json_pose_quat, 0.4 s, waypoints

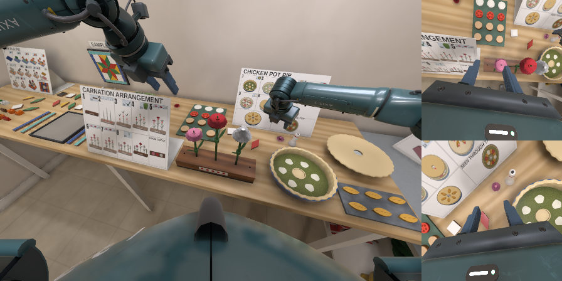R 586 -288 153, 35 -36 -87, -71 -71 0, 51. L 488 127 355, 46 -19 -87, -38 -93 0, 51. Base. Head 0 46. Camera 110 0 534, 70 0 -72, 0 -100 0
{"right": {"position": [0.586, -0.288, 0.153], "rotation": [0.101, 0.893, -0.368, 0.238], "gripper": 0.051}, "left": {"position": [0.488, 0.127, 0.355], "rotation": [0.050, 0.947, -0.187, 0.255], "gripper": 0.051}, "base": [0.000, 0.000, 0.000], "head": [0.001, 0.801]}

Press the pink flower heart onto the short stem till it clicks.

{"right": {"position": [0.624, -0.335, 0.074], "rotation": [0.151, 0.782, -0.566, 0.211]}}
